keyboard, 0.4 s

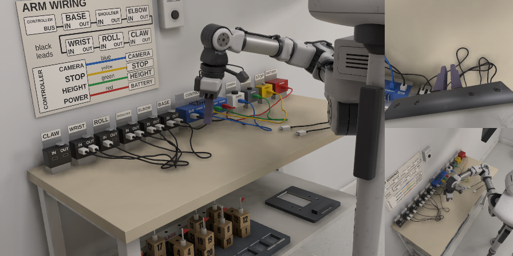R 23 367 1201, -14 99 2, -17 0 -99, 10. Base. Camera 460, -2 31 95, 100 6 0

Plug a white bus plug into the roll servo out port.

> d84 f5 w26 q13 j1
